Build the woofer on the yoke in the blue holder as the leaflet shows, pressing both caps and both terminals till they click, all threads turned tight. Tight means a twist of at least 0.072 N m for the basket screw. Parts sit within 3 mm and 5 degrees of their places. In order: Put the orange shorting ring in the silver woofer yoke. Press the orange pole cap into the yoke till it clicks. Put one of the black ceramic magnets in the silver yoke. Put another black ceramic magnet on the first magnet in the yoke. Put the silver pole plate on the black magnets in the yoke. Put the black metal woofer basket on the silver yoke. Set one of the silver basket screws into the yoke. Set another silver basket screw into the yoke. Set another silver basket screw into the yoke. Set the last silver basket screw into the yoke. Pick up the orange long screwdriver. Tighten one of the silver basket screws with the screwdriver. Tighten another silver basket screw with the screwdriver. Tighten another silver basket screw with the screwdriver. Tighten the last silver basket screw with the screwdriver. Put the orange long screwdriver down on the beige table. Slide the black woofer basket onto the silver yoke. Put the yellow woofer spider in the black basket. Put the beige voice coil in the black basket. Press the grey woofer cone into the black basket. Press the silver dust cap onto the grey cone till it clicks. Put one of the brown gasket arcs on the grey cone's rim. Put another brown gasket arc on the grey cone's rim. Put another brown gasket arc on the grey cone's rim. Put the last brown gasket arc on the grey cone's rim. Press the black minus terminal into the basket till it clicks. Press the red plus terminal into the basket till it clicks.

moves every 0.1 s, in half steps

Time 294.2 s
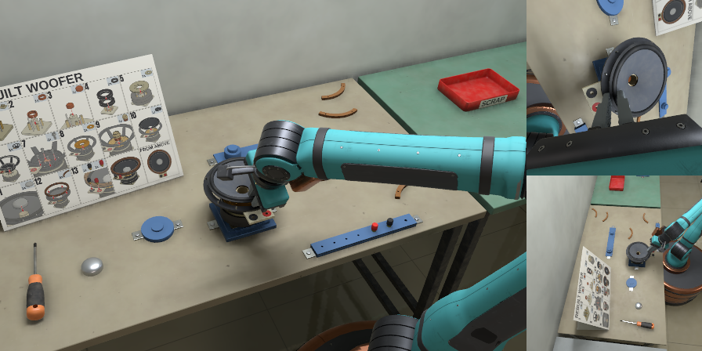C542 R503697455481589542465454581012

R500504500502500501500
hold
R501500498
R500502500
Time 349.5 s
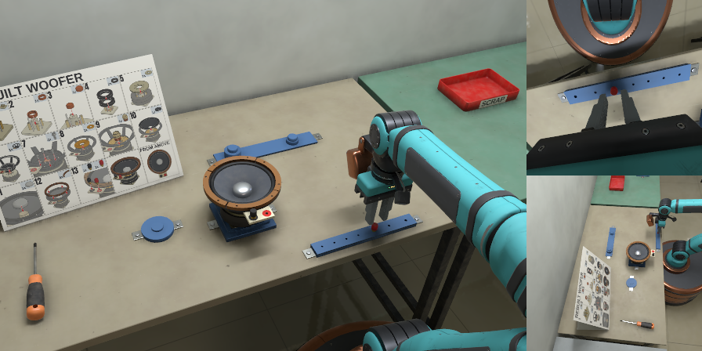C542 R570716460500600499408500460025

hold
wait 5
R500512500
R500522500
R501530498
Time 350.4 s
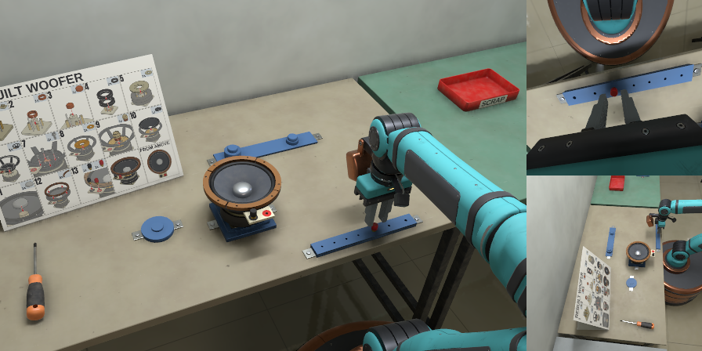C542 R570718460500600500408500460025

R501530498
R501520498502500501500
R500508500502500501475
hold
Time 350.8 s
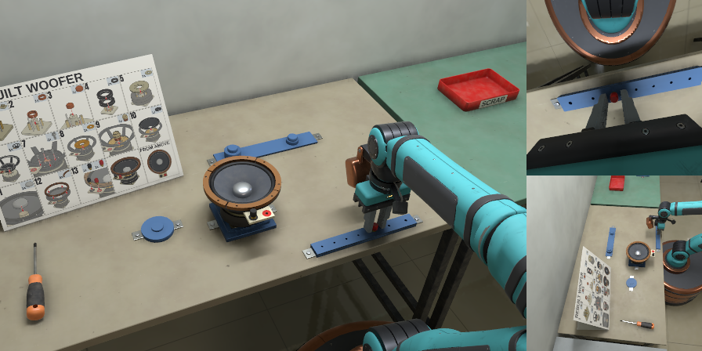C542 R570722460500600500408500460015

hold
R500500500
R500496500
R500482500
R494462499
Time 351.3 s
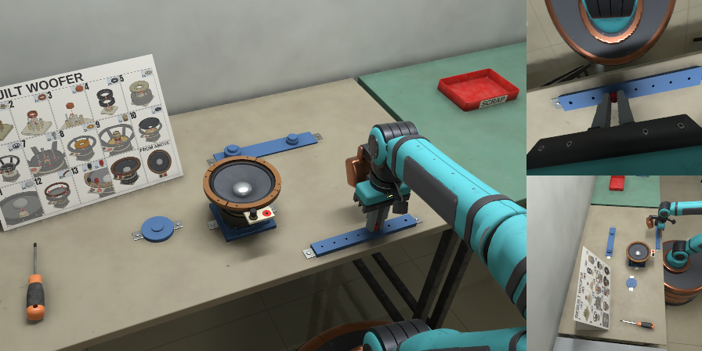C542 R570721460500600500408500460013

R467442495
R439430489
R418432484
R409442483
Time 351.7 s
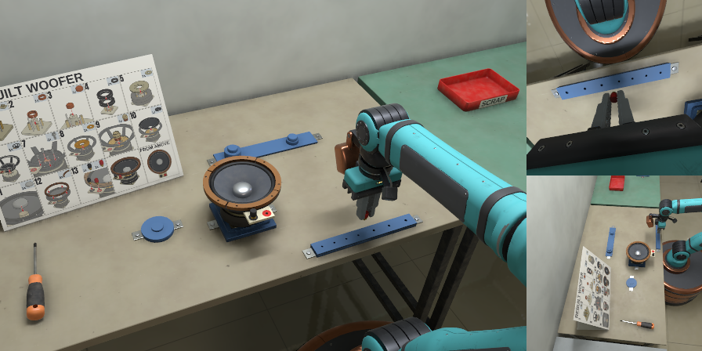C542 R561710458501600501408501460013

R407452484
R402456484
R399456482
R391454481
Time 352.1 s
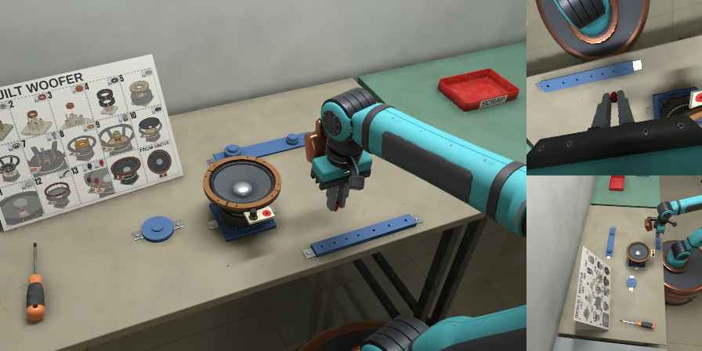C542 R543701455501600501408501460013

R383454478
R374456478
R369466476
R375484476
